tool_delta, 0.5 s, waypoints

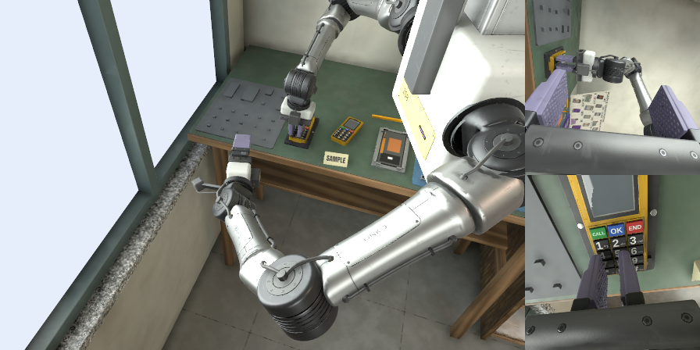R 117 887 997, 0 100 0, 95 0 -32, 17. L -39 743 741, 9 0 100, 0 -100 0, 94. Base. Camera 1787, 1 74 67, 100 -1 0

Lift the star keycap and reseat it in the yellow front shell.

R569507433501516500549 L500501500 B500500500
